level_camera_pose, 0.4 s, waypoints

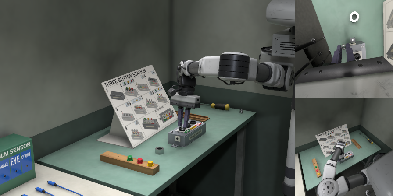R 135 567 1576, -10 98 -14, -83 0 56, 15. Camera 675, 0 28 96, 100 1 0
R534642644490598486417500556015

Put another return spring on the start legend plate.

R535643663490599486417500556013
